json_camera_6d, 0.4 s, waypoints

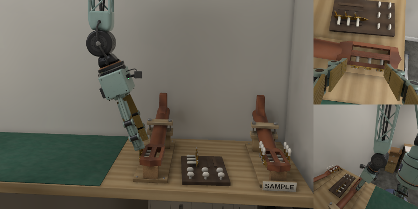R -56 114 1410, 36 92 15, -10 20 -98, 94. Camera 513, 1 -98 -20
{"arm": {"position": [-0.056, 0.114, 1.410], "rotation": [0.927, -0.336, -0.164, -0.101, 0.198, -0.975], "gripper": 0.094}}

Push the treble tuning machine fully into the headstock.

{"arm": {"position": [-0.056, 0.104, 1.408], "rotation": [0.928, -0.336, -0.164, -0.101, 0.196, -0.975], "gripper": 0.094}}
